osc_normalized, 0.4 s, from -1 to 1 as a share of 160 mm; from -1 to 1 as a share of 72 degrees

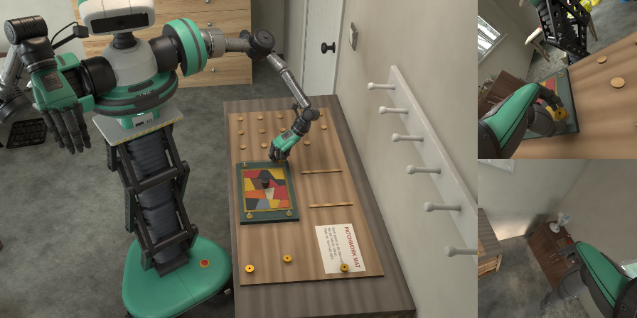R 508 -305 691, 0 0 -100, 100 0 0, 96, tips 15 -12 123, 21 106 124, 4 106 125, -13 107 122, -28 104 102. L 267 434 63, -1 -4 -100, 23 97 -4, 23, tips 15 -27 125, 24 -64 126, 6 -64 125, -10 -40 66, -21 -39 59. Base. Camera 1401 -438 1319, -64 39 -66, 54 84 -4

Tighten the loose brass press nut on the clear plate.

[0.000, 0.000, 0.000, 0.000, 0.000, 0.000, -1.00, 0.000, 0.000, 0.000, 0.000, 0.000, 0.000, 0.000, 0.000, 0.000, 0.000, 0.000, 0.000, 0.000, 0.000, 0.000, -0.002, 0.005, 0.000, 0.001, -0.001, -0.333, 0.89, 0.005, -0.049, -0.016, -0.004, 0.022, -0.006, 0.000, 0.017, -0.010, 0.000, -0.001, -0.008, -0.001, 0.000, -0.012, 0.000, 0.000, 0.000]
